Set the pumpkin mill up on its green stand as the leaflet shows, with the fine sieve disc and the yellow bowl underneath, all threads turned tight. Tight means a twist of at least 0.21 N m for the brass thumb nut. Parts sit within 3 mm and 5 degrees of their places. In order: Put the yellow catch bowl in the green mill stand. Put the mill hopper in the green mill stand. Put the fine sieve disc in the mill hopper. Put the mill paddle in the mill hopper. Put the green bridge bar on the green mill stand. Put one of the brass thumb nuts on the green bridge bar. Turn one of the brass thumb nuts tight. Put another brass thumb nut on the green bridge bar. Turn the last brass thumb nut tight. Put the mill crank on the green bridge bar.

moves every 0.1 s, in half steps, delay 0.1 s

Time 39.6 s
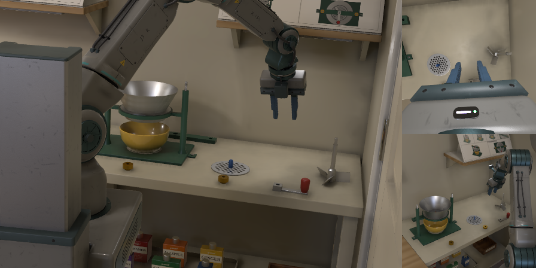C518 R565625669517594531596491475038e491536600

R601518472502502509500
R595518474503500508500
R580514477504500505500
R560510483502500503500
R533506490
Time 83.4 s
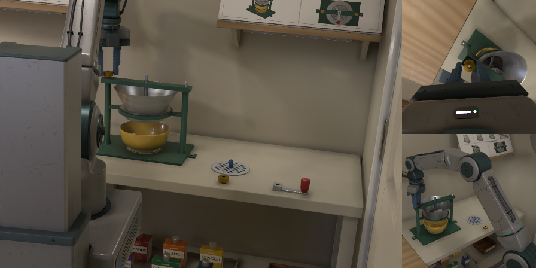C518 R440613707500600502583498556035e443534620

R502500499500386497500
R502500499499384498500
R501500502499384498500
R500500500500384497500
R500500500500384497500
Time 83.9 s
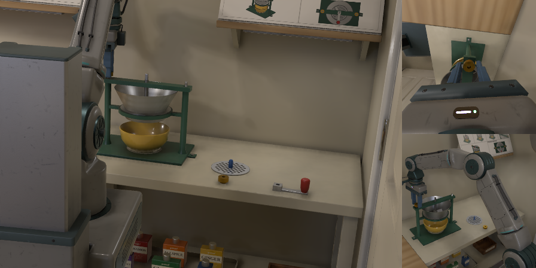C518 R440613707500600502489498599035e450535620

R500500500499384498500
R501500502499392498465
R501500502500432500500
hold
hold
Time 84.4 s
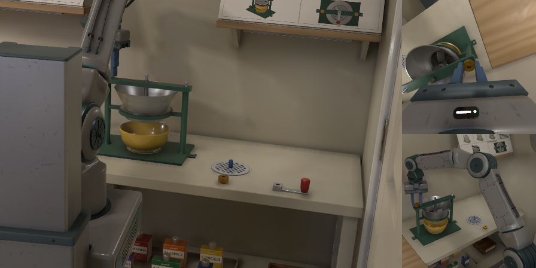C518 R441613707500600502413499549025e456537621

R500500497500508500500
R500500497500548500500
R500500497501592502500
R499500498501614502500
R499500498502618503500
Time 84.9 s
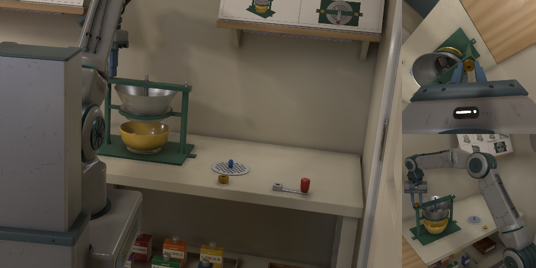C518 R441613707501600502434499575025e454536621

R497500500502618503500
R497500500502618503500
R497500500502616503500
R497500500502616503500
R498500501502616503500
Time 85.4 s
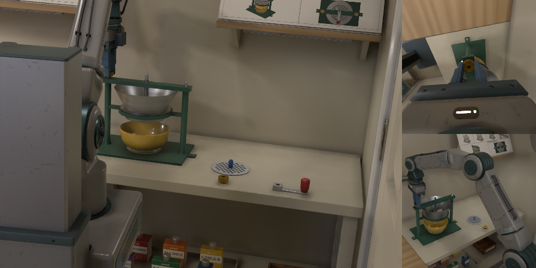C518 R441613707501600502537498593025e447535620

R497500502502616503500
R497500502502616503500
R497500502502616503500
R497500502502616503500
R497500502502616503500
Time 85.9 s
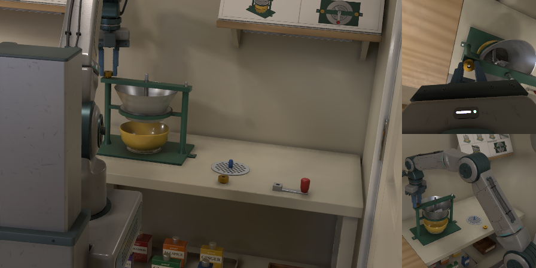C518 R440613707501600502599499510025e440534620

R498500501502616503500e469500498
R498500501502616503500
R498500501502616503500
R498500501502608503500
R498500501502568503500
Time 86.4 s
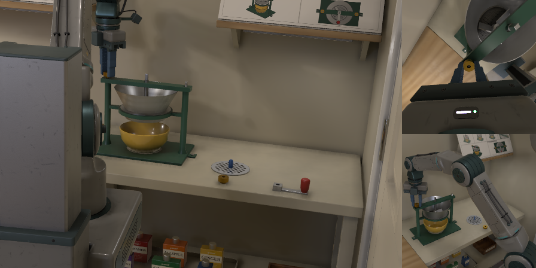C518 R440613707501600501555501416025e432535620

R498500501504524502510
hold
hold
R502500499
hold
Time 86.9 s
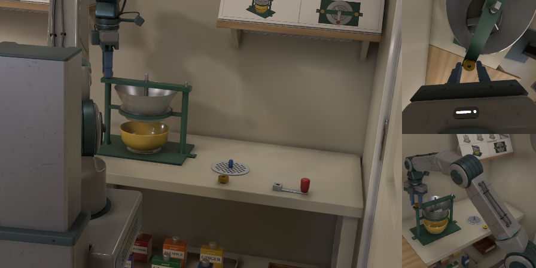C518 R439613707501600503527502404035e430535620

hold
hold
R500500500499452498500
R500500500499402498500
R503500500499384498500
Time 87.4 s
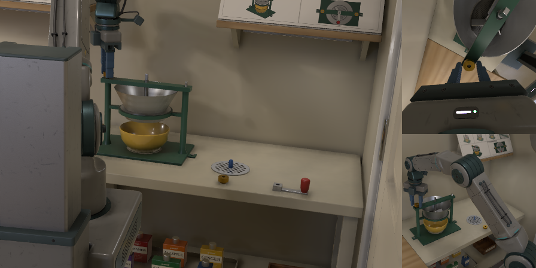C518 R439613707500600502550502414035e431535620

R503500500500384497500
R500500500500384497500
R500498500499384498500
R503498500499384498500
R503500500500384497500
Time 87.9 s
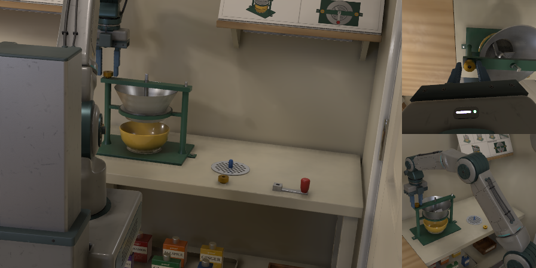C518 R440613707500600502600500505035e439534620

R500500500500384497500
R500500500500386497500
R500500500500386497500
R500500500499384498500
R500500500499384498500
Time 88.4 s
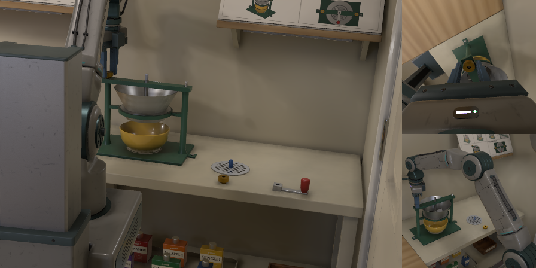C518 R440613707500600503542497591035e446534620

R503500500500384497500
R502500499500384497500
R500500500500384497500
R500502500499384498500
R500500500499392498465
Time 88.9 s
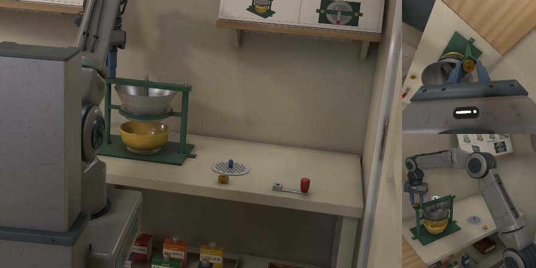C518 R440613707500600503439498579035e453535620

R500498500500434497500
R500500500502476499500
R502500499500496500500
R502500499500508500500
R502500499501550502500
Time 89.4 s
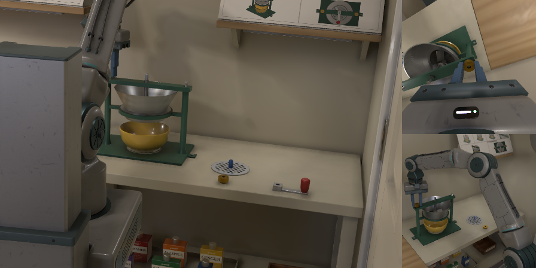C518 R440613707501600502413499549025e456536621

R500500500500594503500
R499500498501614504500
R499500498501616504500
R499500498502616503500
R497500500502616503500
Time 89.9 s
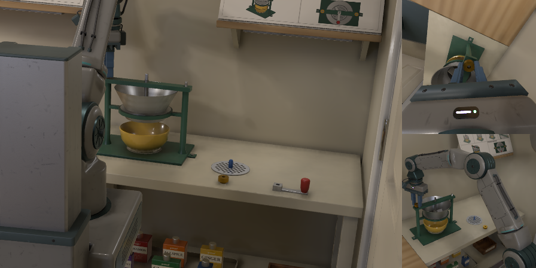C518 R441613707501600502483498599025e451535621

R497500500502616503500
R498500501502616503500
R498500501502616503500
R498500501502616503500
R498500501502616503500
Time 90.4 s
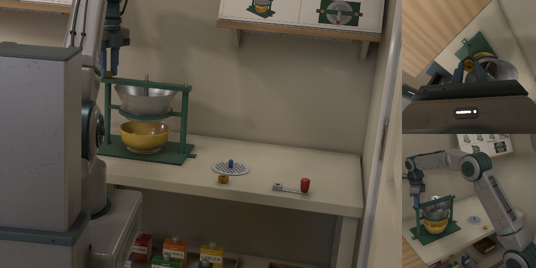C518 R440613707501600502580498560025e444534620

R498500501502616503500
R498500501502616503500
R498500501502616503500
R498500501502616503500
R498500501502616503500e467504500
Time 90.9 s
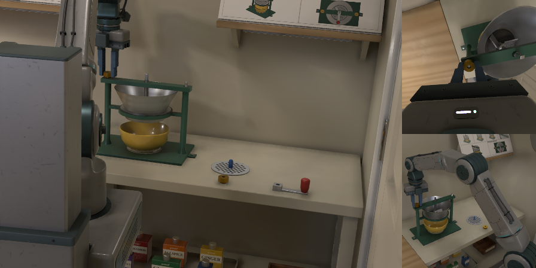C518 R440613707501600502590500457025e437534620

R498500501502616503500
R498500501502608503500
R498500501502568503500
R497500500502524503510
hold
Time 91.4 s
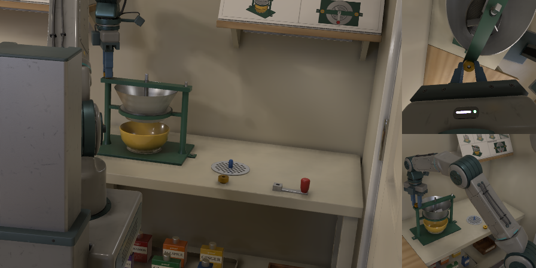C518 R440613707501600501528501404025e430536620

hold
hold
R503500500500492500500
R503500500500452500500
R502500499500408497500
